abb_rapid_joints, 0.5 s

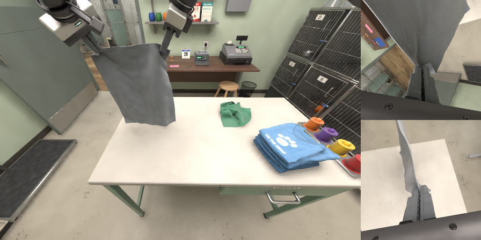R joints 128 0 -126 50 -28 63 -54, 582 54 1237, 28 44 -85, 96 -7 28, 2. L joints 129 48 -109 94 81 -75 97, 573 277 1240, 66 14 -74, -62 66 -43, 2. Torso joints 454. Base. Head 0 43. Camera 123 0 1333, 73 0 -68, 0 -100 0
T_ROB_R: MoveAbsJ [128.5,0.0,-125.8,49.9,-28.3,63.1,-53.9], vmax, fine, tool0;
T_ROB_R: g_MoveTo 1.9;
T_ROB_L: MoveAbsJ [129.3,48.1,-108.9,93.9,81.1,-75.2,96.7], vmax, fine, tool0;
T_ROB_L: g_MoveTo 1.8;
Set_torso [454.5];
Set_base [0.0,0.0,0.0];
Set_head [-0.1,42.9];

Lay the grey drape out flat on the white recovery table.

T_ROB_R: MoveAbsJ [130.3,-2.8,-127.5,51.9,-36.6,58.7,-50.5], vmax, fine, tool0;
T_ROB_R: g_MoveTo 0.0;
T_ROB_L: MoveAbsJ [128.4,47.6,-109.8,89.8,84.3,-71.9,74.6], vmax, fine, tool0;
T_ROB_L: g_MoveTo 0.0;
Set_torso [453.2];
Set_head [0.0,42.8];
